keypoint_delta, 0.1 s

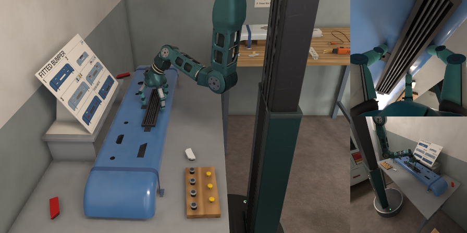R -121 715 1180, -1 100 0, 100 1 -9, 97, tips 0 -60 153, 48 28 152, -48 28 152. Base. Camera 845, -3 56 83, 100 6 0

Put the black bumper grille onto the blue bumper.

R501502500480499501518500498t500501500i513508499m487508499 B500500500
